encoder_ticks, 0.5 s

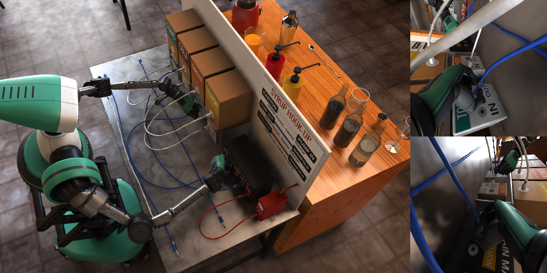R joints 47 39 -23 78 84 -57 -104, 676 -251 849, 73 3 -69, -1 100 3, 3, tips 19 33 107, 18 58 107, 6 45 62, -10 43 56, -22 42 51. L joints 58 32 -45 83 72 -49 -78, 670 90 856, 67 -5 -74, 2 100 -4, 3, tips 19 -35 106, 19 -60 108, 6 -45 62, -10 -43 55, -22 -42 50. Torso joints 200. Base. Camera 284 -881 2192, 22 51 -83, 91 -41 0
2580,2494,1782,2936,3002,1403,862,3,19,33,107,18,58,107,6,45,62,-10,43,56,-22,42,51,2713,2414,1535,2990,2872,1485,1161,3,19,-35,106,19,-60,108,6,-45,62,-10,-43,55,-22,-42,50,200,0,0,2048

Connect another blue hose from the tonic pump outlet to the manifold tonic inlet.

2534,2522,1781,3009,2957,1452,864,15,18,26,107,17,67,107,6,44,68,-10,42,58,-22,41,52,2698,2444,1502,3054,2784,1528,1196,14,18,-26,107,17,-70,107,6,-43,68,-10,-40,58,-21,-40,53,201,0,0,2048
